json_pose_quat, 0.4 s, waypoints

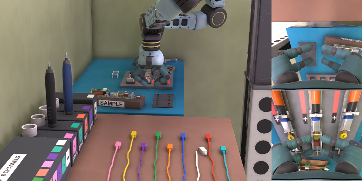R 332 -172 21, 0 0 -100, 100 -4 0, 17, tips 19 -17 107, 19 16 107, -19 17 107, -19 -16 107. L 302 207 74, 0 0 -100, 100 -3 0, 20, tips 18 18 109, 19 -19 109, -19 -18 109, -19 18 109. Base. Camera 223 1682 526, 8 -95 -30, -100 -9 0
{"right": {"position": [0.332, -0.172, 0.021], "rotation": [0.002, -0.719, -0.695, 0.000], "gripper": 0.017, "thumb": [0.019, -0.017, 0.107], "index": [0.019, 0.016, 0.107], "middle": [-0.019, 0.017, 0.107], "ring": [-0.019, -0.016, 0.107]}, "left": {"position": [0.302, 0.207, 0.074], "rotation": [0.000, -0.718, -0.696, 0.002], "gripper": 0.020, "thumb": [0.018, 0.018, 0.109], "index": [0.019, -0.019, 0.109], "middle": [-0.019, -0.018, 0.109], "ring": [-0.019, 0.018, 0.109]}, "base": [0.000, 0.000, 0.000]}

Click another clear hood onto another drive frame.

{"right": {"position": [0.332, -0.172, 0.023], "rotation": [0.002, -0.721, -0.693, 0.000], "gripper": 0.031, "thumb": [0.019, -0.024, 0.109], "index": [0.019, 0.024, 0.108], "middle": [-0.019, 0.023, 0.108], "ring": [-0.019, -0.024, 0.108]}, "left": {"position": [0.302, 0.207, 0.075], "thumb": [0.019, 0.019, 0.109], "index": [0.019, -0.018, 0.109], "middle": [-0.019, -0.017, 0.109]}}
